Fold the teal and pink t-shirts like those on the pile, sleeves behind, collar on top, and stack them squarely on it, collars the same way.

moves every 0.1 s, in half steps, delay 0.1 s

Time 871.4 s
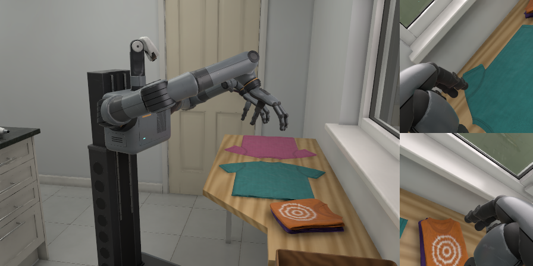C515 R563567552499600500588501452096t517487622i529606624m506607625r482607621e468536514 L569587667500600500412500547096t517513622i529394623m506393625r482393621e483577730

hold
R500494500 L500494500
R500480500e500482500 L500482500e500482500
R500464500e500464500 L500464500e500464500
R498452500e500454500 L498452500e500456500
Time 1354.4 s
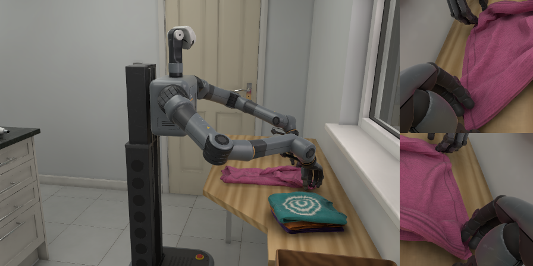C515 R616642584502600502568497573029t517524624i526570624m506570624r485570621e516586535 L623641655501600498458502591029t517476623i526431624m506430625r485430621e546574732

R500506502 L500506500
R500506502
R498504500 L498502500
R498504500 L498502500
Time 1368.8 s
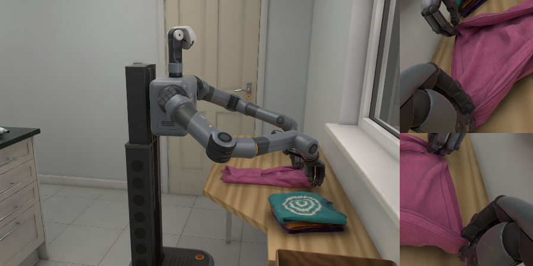C515 R619639584505600498565499576000t517547619i525559624m506557624r487554621e519584537 L621643650502600493476507597000t518455621i525441624m506443624r487447621e547578729

R502494502 L505486503504502497500
R504492501498498498500 L504482501504502497500m500511495
R505490503498498498500 L506480499504502497500
R503490504498498498500 L506480499504502497500
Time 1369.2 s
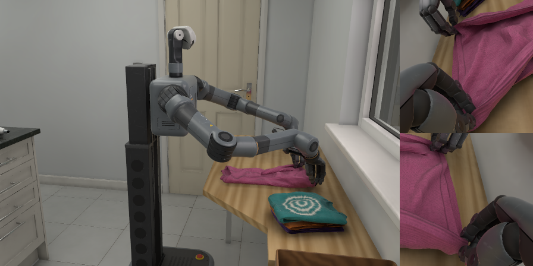C515 R620637585506600496564499577000t517547619i525559624m506557624r487554621e520583537 L622640651504600496477505597000t518455621i525441624m506443624r487447621e547577729

R503492504498498498500 L508480499505502495500
R504492501497498496500 L508482499505502495500
R505490503497496496500 L510482496505502495500
R505488503 L509482492505502495500
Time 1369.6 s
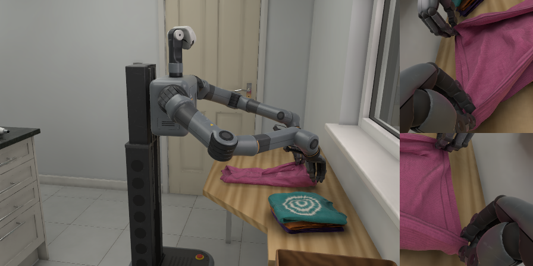C515 R621635585508600494563499578000t517547619i525559624m506557624r487554621e520583537 L623636651507600500478502598000t518455621i525441624m506443624r487447621e549574729

R505490503498498498500 L508484490503502495500
R504490501498498498500 L508484490503502495500
R502490502498498498500 L508486490503502495500
R502492502498498498500 L508488490503502495500
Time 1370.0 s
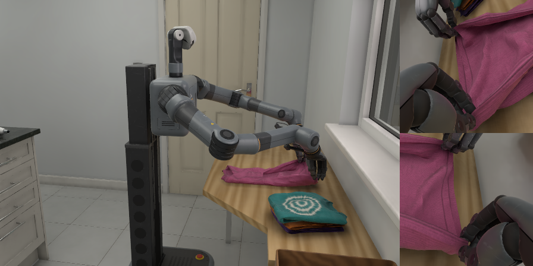C515 R622633586509599493561500579000t517547619i525559624m506557624r487554621e521582537 L626632649510599503480499598000t518455621i525441624m506443624r487447621e550573728

R502494502498498498500 L508490490504502497500
R502496502500498498500 L507492491504502497500
R500496502500498498500 L505494493
hold
